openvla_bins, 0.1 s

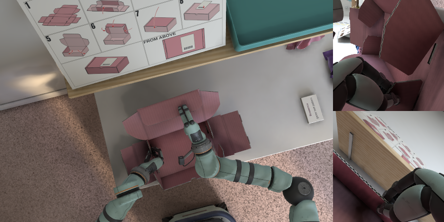R 49 -5 1005, -36 -82 45, -14 -43 -89, 0, tips 14 34 104, 18 43 105, 4 44 105. L -51 146 1126, -17 -48 86, -95 30 -2, 0, tips 12 -33 104, 18 -41 105, 3 -42 105. Base. Camera 1184, 0 -9 -100

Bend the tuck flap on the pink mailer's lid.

128 128 127 128 128 128 0 127 121 134 129 134 132 128 132 131 128 128 128 128 128 128 0 128 128 128 128 128 128 128 128 128 128 128 128
